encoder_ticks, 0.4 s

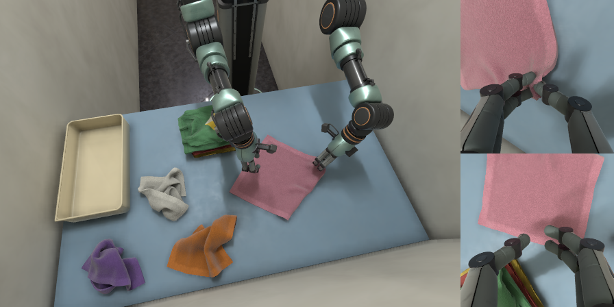R joints 26 -6 75 11 -95 32, 572 -127 118, 8 29 -95, 88 -47 -7, 19, tips 0 -18 145, 12 18 147, -12 18 147. L joints 33 -7 52 9 -76 -67, 614 106 58, 14 -27 -95, -34 89 -30, 0, tips 0 4 145, 12 -9 148, -12 -11 146. Torso joints 801. Base. Camera 805 -261 760, -39 9 -92, 22 97 0
2340,1980,2896,2177,970,2417,19,0,-18,145,12,18,147,-12,18,147,2422,1967,2638,2156,1187,1288,0,0,4,145,12,-9,148,-12,-11,146,801,0,0,2048

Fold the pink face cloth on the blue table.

2340,1979,2897,2176,970,2417,19,0,-19,146,12,18,147,-12,18,147,2421,1968,2639,2157,1187,1288,0,0,-25,125,12,18,133,-12,12,135,801,0,1,2048
